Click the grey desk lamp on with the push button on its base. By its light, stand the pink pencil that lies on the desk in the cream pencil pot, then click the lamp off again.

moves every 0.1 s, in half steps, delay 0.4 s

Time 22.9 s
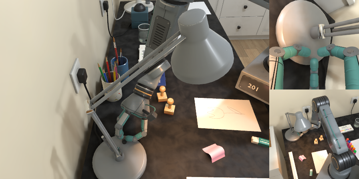C545 R485647342456568441410463525016t500484633i514508633m486508633e538530381

R498508496t500505500i495497500m505498500
R499510499t500505500i495497500m505498500
R499510499t500505500i495497500m505498500
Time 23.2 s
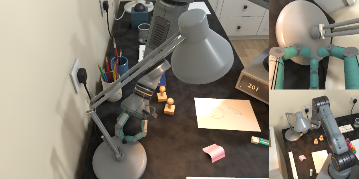C545 R485647342456568441410463525012t500486633i512507633m487507633e538530381

R499510499t500504500m505497500
R500512500t500503498i496497497m504498497
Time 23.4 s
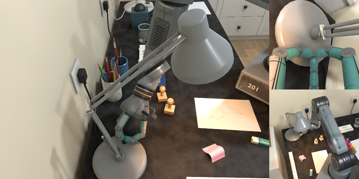C545 R485648342456568441410463525006t500489633i509506633m490506633e538531380

R500512500t500504497i495497496m504497496
R501512501m504497496
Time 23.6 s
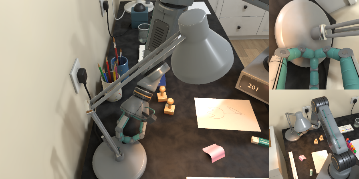C545 R484649341456568441410463525001t500492633i507504634m492505633e538532380

Ri495497496
Rt500504498
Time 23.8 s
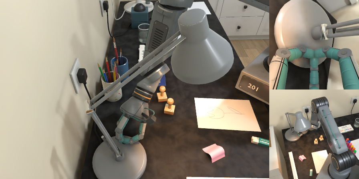C545 R484650341456568441410463525000t500493634i507504635m493504634e537532380

Rt500509494i488493490m511493491
Rt500514490i482489483m518489484
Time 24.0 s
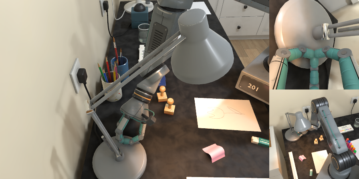C545 R484651341456568441410463525000t500493633i506504634m493505633e537533380

Rt500514489i481488482m519489483
R500502500t500509493i486491488m513492489
R501494501t500506494i490494490m510494490
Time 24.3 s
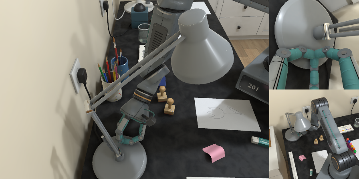C545 R484651341456568441410463525000t500495632i505504633m494504633e536534380

R506482505t500493499i502501496m498501496
R513468515t500483500i517510500m483510500
R524454530t500476503i522513501m479513501
R534446548t500479503i519511502m482511502
R548444563m490505501
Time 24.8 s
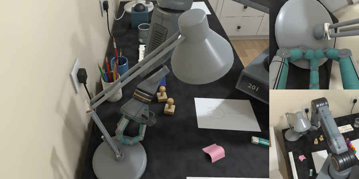C545 R484651341456568441410463525000t500495632i505504633m494504633e536534380

R552448570i504502500
R554454569t500499500i501500500m499500500
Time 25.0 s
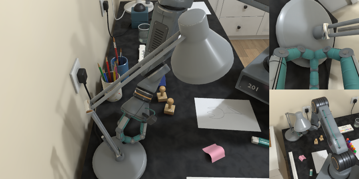C545 R485650342456568441410463525006t500488631i509506631m491506630e537532380

R549464562t500501499
R539472549
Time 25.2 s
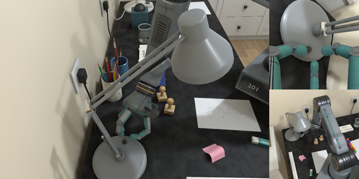C545 R487645346456568442410463525039t500472634i523515633m477514632e539528383

R527482536t500502499i499499500
hold
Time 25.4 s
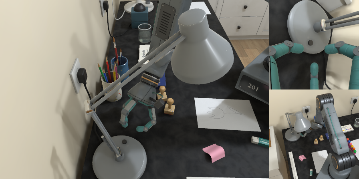C545 R492641351456568442411463525047t500468634i527517633m473516633e542523388

hold
hold
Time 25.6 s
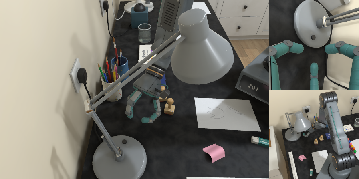C545 R496638357456568442411463525047t500468634i527516633m473516633e545519392

hold
hold
